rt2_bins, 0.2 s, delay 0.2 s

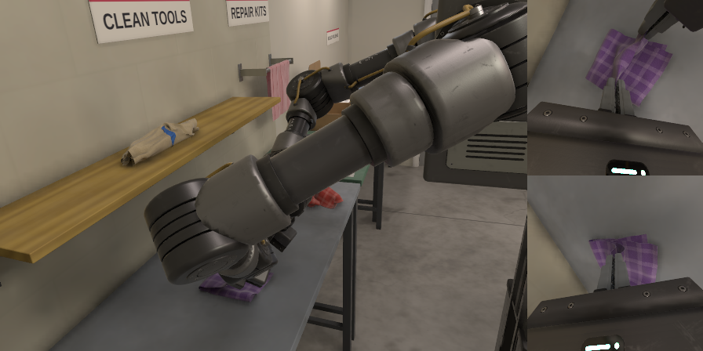R 522 -16 63, 55 -1 -83, -83 7 -55, 2. L 529 91 66, 52 -49 -70, -85 -25 -47, 4. Base. Camera 128 759 637, 38 -84 -38, -92 -38 -8

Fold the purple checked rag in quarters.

0 126 128 126 128 128 128 255 127 128 126 128 128 128 255 128 128 128
